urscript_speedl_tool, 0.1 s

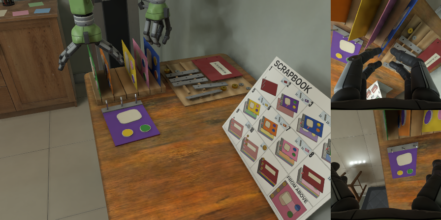R -253 452 873, -1 100 0, 98 1 22, 126, tips 18 -101 127, 18 102 129, -18 101 130, -18 -100 130. L -30 436 1053, -1 100 0, 62 0 78, 18, tips 18 17 146, 18 -17 146, -18 -17 147, -18 17 146. Base. Camera 654, 0 59 81, 100 0 0

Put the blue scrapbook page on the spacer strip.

speedl(in_tool([0.000, 0.000, 0.000, 0.00, 0.00, 0.00]), a=5) # right
rq_move(0) # right
set_thumb([0.000, 0.000, 0.000]) # right
set_index([0.000, 0.000, 0.000]) # right
set_middle([0.000, 0.000, 0.000]) # right
set_ring([0.000, 0.000, 0.000]) # right
speedl(in_tool([0.047, -0.002, 0.016, 0.00, 0.00, 0.67]), a=5) # left
rq_move(218) # left
set_thumb([0.000, 0.000, 0.000]) # left
set_index([0.000, 0.000, 0.000]) # left
set_middle([0.000, 0.000, 0.000]) # left
set_ring([0.000, 0.000, 0.000]) # left
set_base([0.000, 0.000, 0.00])
